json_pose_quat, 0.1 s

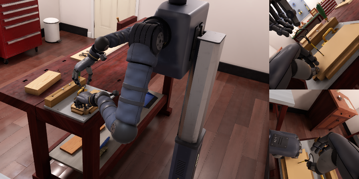R 457 70 159, -2 -4 -100, 68 73 -4, 30, tips 15 24 124, 21 69 126, 4 69 126, -13 69 121, -27 71 109. L 432 99 38, 36 -13 -92, -87 32 -38, 1, tips 14 -39 124, 21 -55 126, 4 -55 125, -12 -56 122, -28 -58 109. Base. Camera -296 1071 848, 36 -79 -50, -89 -46 7
{"right": {"position": [0.457, 0.070, 0.159], "rotation": [0.005, -0.367, -0.930, 0.021], "gripper": 0.030, "thumb": [0.015, 0.024, 0.124], "index": [0.021, 0.069, 0.126], "middle": [0.004, 0.069, 0.126], "ring": [-0.013, 0.069, 0.121], "little": [-0.027, 0.071, 0.109]}, "left": {"position": [0.432, 0.099, 0.038], "rotation": [0.112, -0.563, 0.803, -0.160], "gripper": 0.001, "thumb": [0.014, -0.039, 0.124], "index": [0.021, -0.055, 0.126], "middle": [0.004, -0.055, 0.125], "ring": [-0.012, -0.056, 0.122], "little": [-0.028, -0.058, 0.109]}, "base": [0.000, 0.000, 0.000]}

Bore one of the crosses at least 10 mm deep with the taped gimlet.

{"right": {"position": [0.457, 0.066, 0.159], "rotation": [0.008, -0.182, -0.983, 0.018], "gripper": 0.029, "thumb": [0.015, 0.025, 0.124], "ring": [-0.013, 0.070, 0.121]}, "left": {"position": [0.430, 0.101, 0.029], "rotation": [0.109, -0.563, 0.804, -0.155], "gripper": 0.020, "thumb": [0.014, -0.021, 0.127], "index": [0.021, -0.055, 0.125]}}
